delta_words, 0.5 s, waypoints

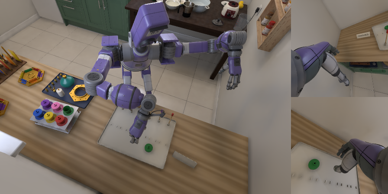R 6 806 289, -1 100 1, -51 0 -86, 38, tips 15 20 124, 24 73 125, 6 73 125, -10 40 66. L 486 644 573, 0 100 0, -15 0 99, 96, tips 15 12 123, 21 -106 124, 4 -106 125, -13 -107 122. Base. Camera 944, 4 83 56, 100 -5 0

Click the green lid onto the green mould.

R right 64 down 46 near 25 ccw 5 close 1t500500500i500500500m500500500r500500500 L right 0 B500500500
